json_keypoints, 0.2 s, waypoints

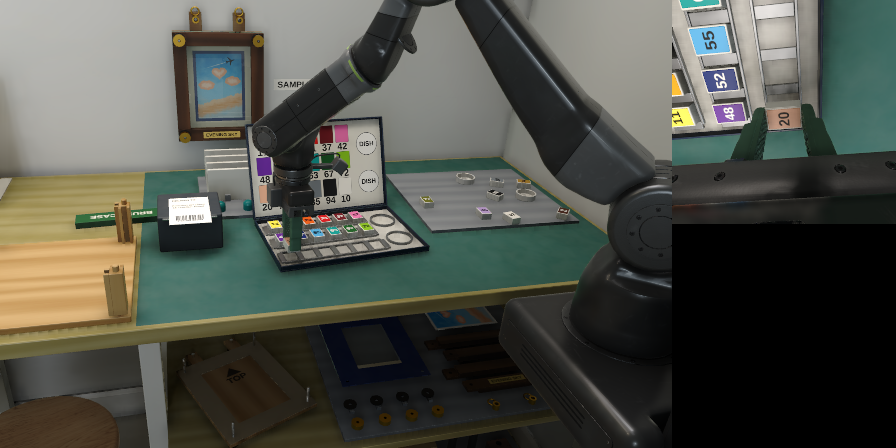R 472 402 846, 0 0 -100, -99 -11 0, 33. Base. Camera -512 598 1382, 86 -25 -45, -25 -97 5
{"arm": {"points": [472.1, 402.5, 965.8, 498.1, 404.7, 845.7, 445.7, 399.1, 845.9]}, "base": [0.0, 0.0, 0.000]}

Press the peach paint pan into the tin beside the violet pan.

{"arm": {"points": [472.9, 402.3, 959.8, 482.8, 402.8, 839.8, 462.5, 400.6, 839.9]}, "base": [0.0, 0.1, 0.000]}
